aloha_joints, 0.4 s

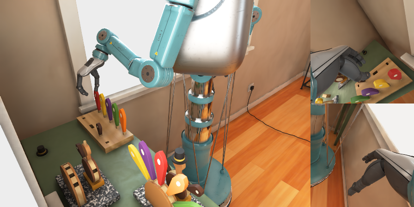R joints -52 26 -9 82 2 12 10, 21 -310 692, 0 0 -100, 96 29 0, 96, tips 15 -12 123, 21 106 124, 4 106 125. L joints 13 16 -22 108 -20 -106 73, 420 285 929, -2 3 -100, -51 -86 -2, 32, tips 15 -23 124, 21 -70 125, 4 -70 125. Torso joints 433. Base. Camera -123 963 1336, 30 -81 -50, -94 -34 -2
[0.227, 0.279, -0.391, 1.890, -0.349, -1.856, 1.281, 0.33, 0.015, -0.023, 0.124, 0.021, -0.070, 0.125, 0.004, -0.070, 0.125, -0.900, 0.447, -0.164, 1.439, 0.030, 0.211, 0.172, 1.00, 0.015, -0.012, 0.123, 0.021, 0.106, 0.124, 0.004, 0.106, 0.125, 0.433, 0.000, 0.000, 0.000]

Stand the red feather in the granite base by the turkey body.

[0.230, 0.176, -0.458, 1.843, -0.409, -1.734, 1.419, 0.33, 0.015, -0.023, 0.124, 0.021, -0.070, 0.126, 0.004, -0.071, 0.125, -0.900, 0.447, -0.164, 1.439, 0.030, 0.211, 0.172, 1.00, 0.015, -0.012, 0.123, 0.021, 0.106, 0.124, 0.004, 0.106, 0.125, 0.433, 0.000, 0.000, 0.000]
